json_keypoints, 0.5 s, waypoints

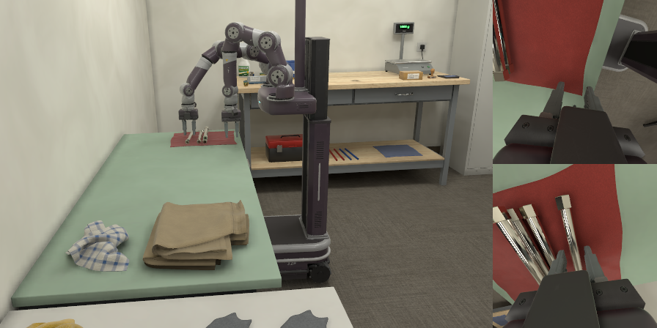R 517 3 186, 1 0 -100, 100 -7 1, 36. L 297 104 193, 0 0 -100, -100 -3 0, 41. Base. Camera 301 2228 759, -3 -95 -32, -100 4 -2
{"right": {"points": [516.3, 3.0, 305.7, 489.2, 5.2, 185.4, 545.4, 1.2, 185.9]}, "left": {"points": [297.3, 103.5, 313.1, 266.5, 102.9, 193.2, 327.5, 104.8, 193.1]}, "base": [0.0, 0.0, 0.000]}

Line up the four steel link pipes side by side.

{"right": {"points": [516.4, 3.9, 293.0, 489.6, 5.6, 172.8, 545.7, 1.6, 173.3]}, "left": {"points": [297.2, 103.5, 313.1, 266.4, 102.8, 193.2, 327.4, 104.8, 193.0]}, "base": [0.0, -0.2, 0.000]}
